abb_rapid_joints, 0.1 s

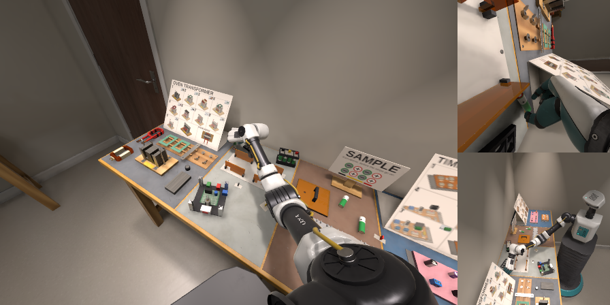R joints 41 28 73 42 -62 -77, 670 -436 28, 51 -38 -77, 60 80 0, 18, tips 15 23 124, 15 70 126, 7 43 74, -10 40 66, -21 39 59. Torso joints 286. Base. Head -30 38. Camera 108 -48 566, 63 -39 -67, -50 -87 4
MoveAbsJ [40.7,27.5,72.8,42.2,-61.7,-76.6], vmax, fine, tool0;
g_MoveTo 18.3;
Set_thumb [15.1,23.2,124.5];
Set_index [14.9,69.8,125.6];
Set_middle [6.7,43.1,73.7];
Set_ring [-9.7,40.3,65.8];
Set_little [-21.5,39.3,59.3];
Set_torso [286.2];
Set_base [0.0,0.0,0.0];
Set_head [-30.0,38.0];

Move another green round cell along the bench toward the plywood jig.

MoveAbsJ [41.8,27.0,68.8,43.2,-59.5,-79.8], vmax, fine, tool0;
g_MoveTo 18.0;
Set_thumb [15.3,23.2,124.5];
Set_index [14.8,69.9,125.6];
Set_middle [6.6,43.1,73.8];
Set_little [-21.6,39.4,59.3];
Set_base [0.2,0.0,0.0];
Set_head [-29.9,38.0];
